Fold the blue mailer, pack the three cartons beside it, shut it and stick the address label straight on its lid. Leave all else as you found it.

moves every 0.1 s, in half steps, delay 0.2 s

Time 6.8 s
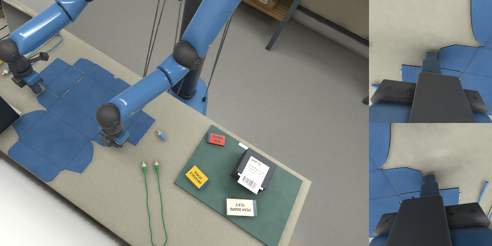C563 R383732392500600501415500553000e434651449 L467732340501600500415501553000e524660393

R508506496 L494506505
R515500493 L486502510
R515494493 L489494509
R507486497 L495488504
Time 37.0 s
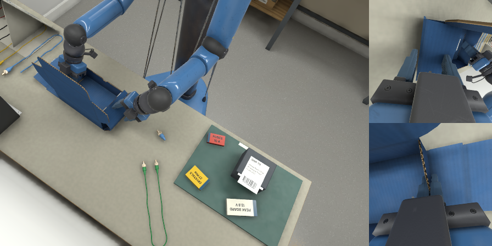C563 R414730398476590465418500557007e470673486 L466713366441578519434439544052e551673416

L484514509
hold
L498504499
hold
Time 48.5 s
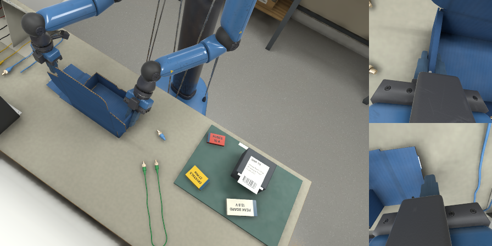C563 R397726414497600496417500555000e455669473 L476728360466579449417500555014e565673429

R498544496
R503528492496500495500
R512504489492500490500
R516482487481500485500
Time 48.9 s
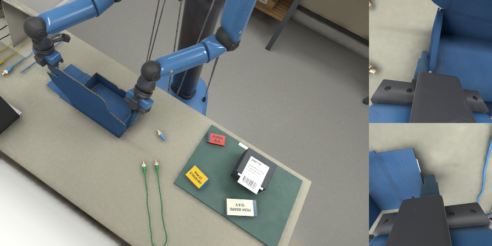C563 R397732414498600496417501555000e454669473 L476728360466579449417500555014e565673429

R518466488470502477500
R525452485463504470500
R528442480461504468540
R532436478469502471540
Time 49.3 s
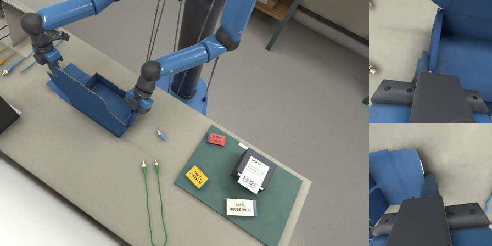C563 R400727412512597478419523554000e454669476 L476728360466579449417500555014e565673429

R536436476479502474540
R542448471486500478540
R549464464488500482540
R562490455492500487537
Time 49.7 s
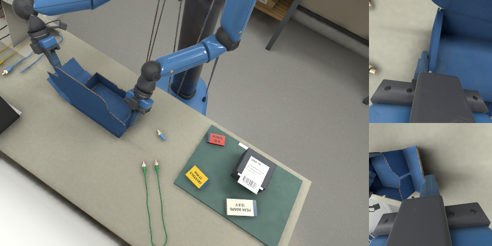C563 R407713407531585458428550548007e454670478 L476728360466579450417500555014e565673429

R569512453494500491500
R565520455494500491500
R556520461496500492500
R542520471
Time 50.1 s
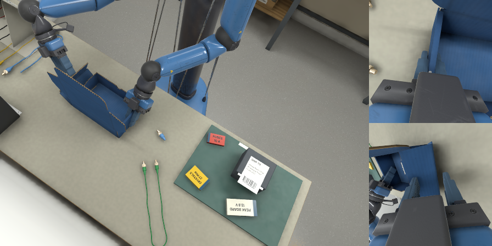C563 R421711398539579453433559545052e458671478 L476728360466579449417500555014e565673429

R528520480
R515514489
R505508496
hold
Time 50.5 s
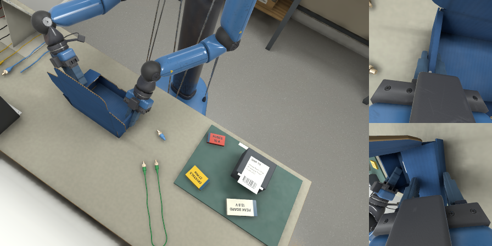C563 R429715392541578452434562544052e460671478 L476728360466579449417500555014e565673429

hold
R510514490502498501500
R518526481505498506500
R516526484514500522500
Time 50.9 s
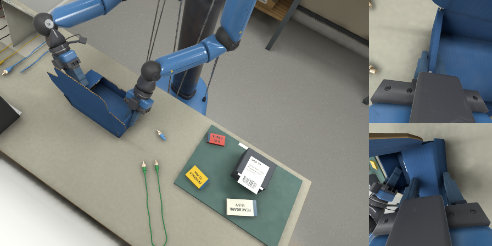C563 R429716392541578452434562544052e460671478 L476728360466579449417500555014e565673429

R508520491524500539500
R505518496528500544500
R501516496527502543500
R495518497512504547500
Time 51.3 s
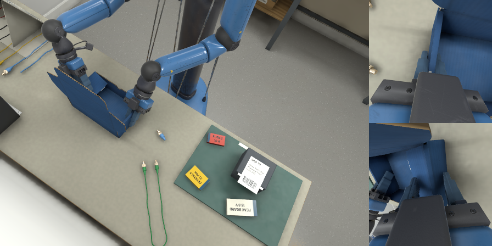C563 R432721390524590463424541550052e464671476 L476728360466579449417500555014e565673429

R489520498494506552500
R488522504485506553500
R485518507484502555495
R482510509483498554500
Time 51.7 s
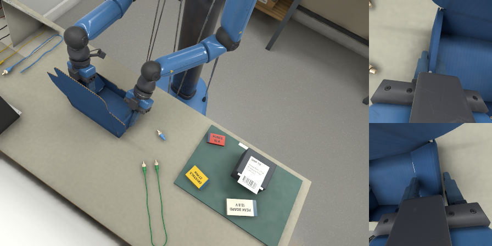C563 R431725389489594467417509555052e471673484 L476728360466579449417500555014e565673429

R479502510483498546495
R487500505491498528500
R493500503498500511495
R496500499497500501500
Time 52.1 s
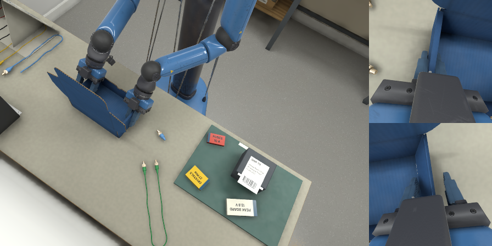C563 R428726391458579456417486554048e475673494 L476728360466579450417500555014e565673429

R496500499496500495495
R496500499496502495500
R496500499496502495495
R497500501496500495500
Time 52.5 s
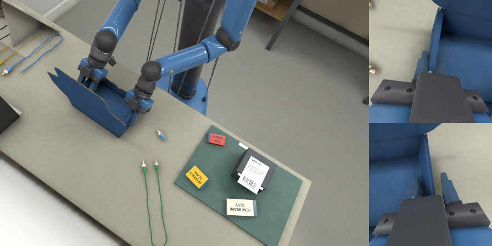C563 R428726391459578454417488554042e475673495 L476728360466580450417500555014e565673429

R497500501496500495495
hold
R494500501500502500495
hold
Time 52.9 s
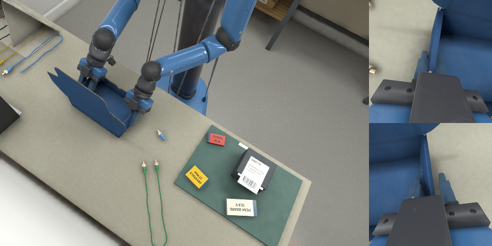C563 R429726391462578451416493554034e475673495 L476728360466580450417500555014e565673429

R494500501500500500495
hold
R493500503502502501495
hold
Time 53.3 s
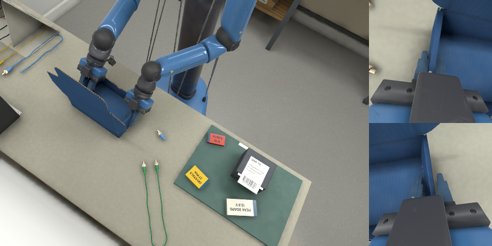C563 R429726391462578451416494554027e475673495 L476728360466579450417499555014e565673429

R492502502502500501495
hold
R492500502502502501495
R493500503
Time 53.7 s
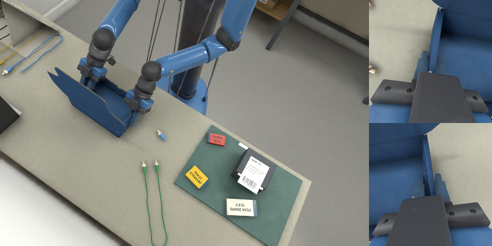C563 R429726390462579451416494554021e475673495 L476728360466579450417499555014e565673429

R493500503502500501495
hold
R493502503501502503495
hold
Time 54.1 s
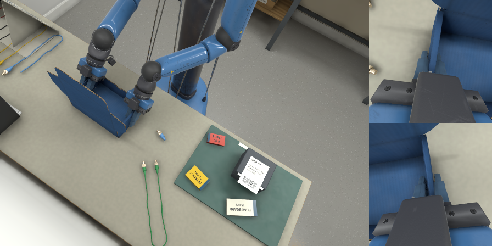C563 R429726391463579451416494554018e475673495 L476728360466579450417499556014e565673429

R494502501502500501495
R494502501502500501504
hold
R494500501501500503504
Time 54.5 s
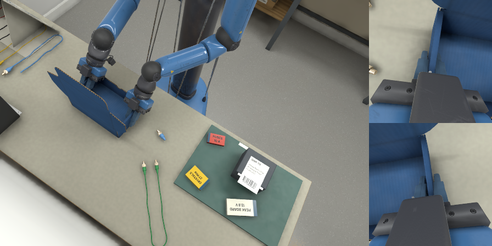C563 R429726391463579451416494555016e475673495 L476728360466579450417499556014e565673429

R494500501502500504507
R493502503506502509500
R492506504510502514500
R492510504510500514500
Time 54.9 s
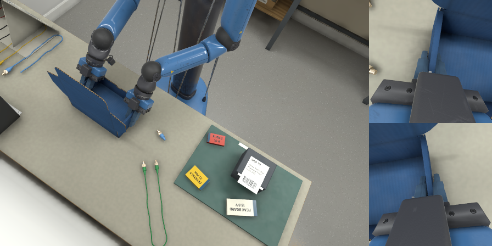C563 R428726391462579451416493554015e475673495 L476728360466579450417499556014e565673429

R493514503508500513500
R496520502506502509507
R496526502504502505507
R496536502
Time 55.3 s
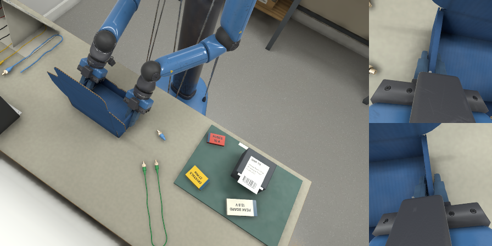C563 R428727391457578454417485553018e475673494 L476728360466580450417500555014e564673428

R496542502505502503507
R496540502
R496536502501500503510
R496534502501500503506
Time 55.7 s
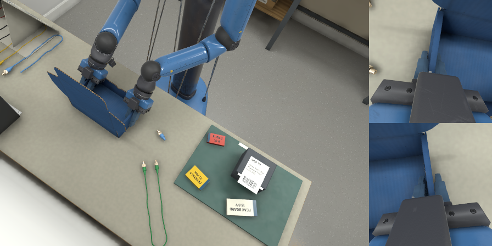C563 R428728391456578456417484554021e474673493 L476728360466579450417500555014e564673428

L504512498
R496530499
L504512498497500501512
hold
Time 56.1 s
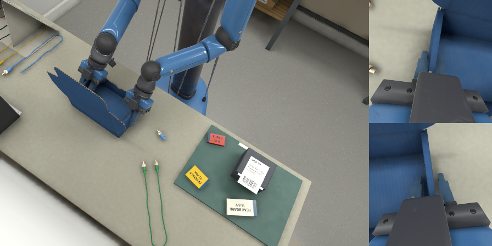C563 R428729392457579457417484553027e474673493 L476728360466580450417500555014e564673428

hold
hold
hold
hold
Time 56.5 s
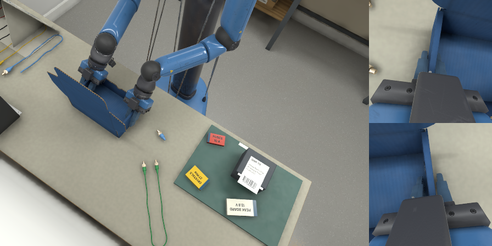C563 R428729392457580457417484553026e474673493 L476728360467579449417500555025e564673428

hold
R497522498489504498500 L501510498499500502500
R499516494485504490500 L499510497
R501512496483502486500 L498510496
R499506494483502486500
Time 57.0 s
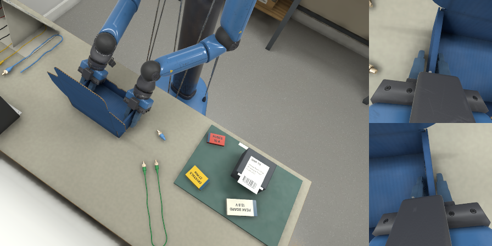C563 R428729391460580455416488553026e474673493 L476728360467580449416500555026e564673428

R498506496488502492500
hold
hold
R498504499498500499514 L499504497499500502514
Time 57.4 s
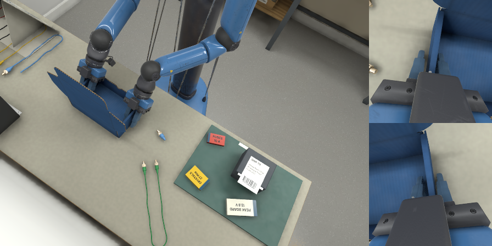C563 R429728390466580450416500555026e475673495 L476728360467580449416500555026e564673428

R500492500501500498500 L499490497501500498500
R499452502509500494500 L500446500509500494500
R499412504514500490500 L503400502517500490500
R494398508512496489500 L525396495522500486500
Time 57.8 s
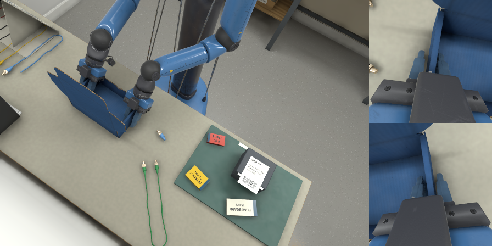C563 R429726391467581451417499555026e475673494 L476726360469581451416501555026e563673428

R483408510508488488506 L550414483525500485500
R460436512493466495500 L580448468525502485500
R443462512476446503503 L603480456522498486500
R434474518468438505500 L595494464516482491500
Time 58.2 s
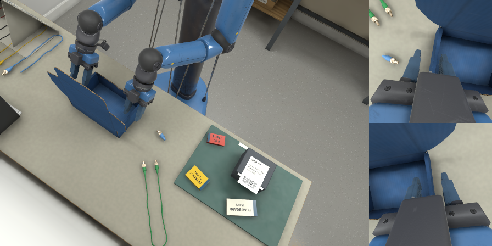C563 R426705392477586454413502549043e473673490 L484705358477591465417500555040e558673425

R430476520465438505504 L581498478509464494505
R429474522464438507500 L577500487505446496500
R436476522468442507500 L577500490503436499508
R460484512479464505500 L577502490502434501500
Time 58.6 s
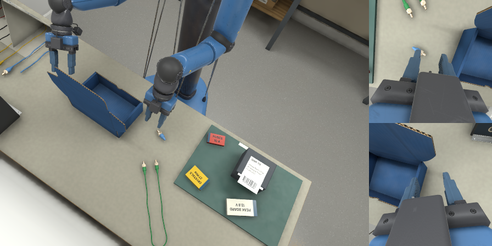C563 R411700396502571430400505503050e468673488 L504704351488595472408499538040e560673427

R489494502 L579502491503432499510
R503498499499498502500 L581502492503432499500
L579502494502432501503
L577502494502434501500
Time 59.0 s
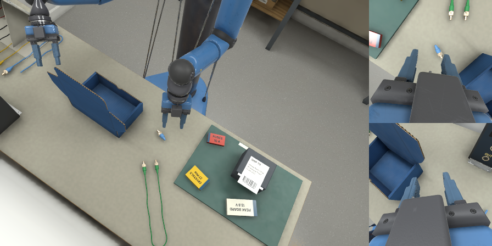C563 R404697399516562423402501480050e462672485 L521704349502596471401499488050e561673430

L577500494501434498503
L574500495501432498500
L574502495503432499500
L577502494503434499500
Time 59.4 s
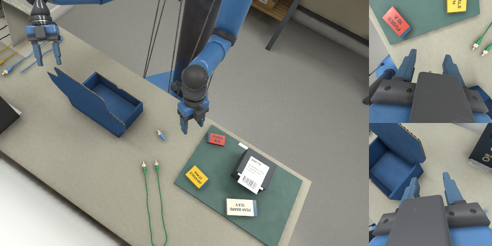C563 R405697399516562423402501480050e462672485 L539705348515596477420498440056e560673431

L575502496502434501505
L574502498499434502500
L568500496497440501500
L542500499498462499500
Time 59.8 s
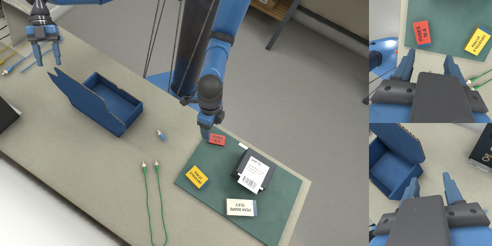C563 R404697399516562423402501480050e462672485 L555705347523597489461499408061e558673427

L513500499
hold
hold
hold
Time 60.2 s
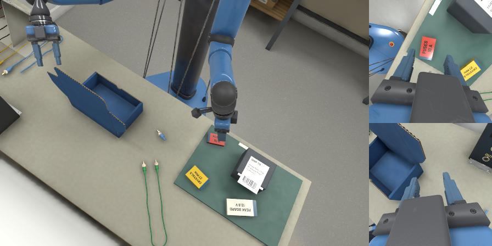C563 R404697399516562423402501480050e462672485 L563705347525597494483498401061e558673426

hold
L502498501
hold
L502500501
hold
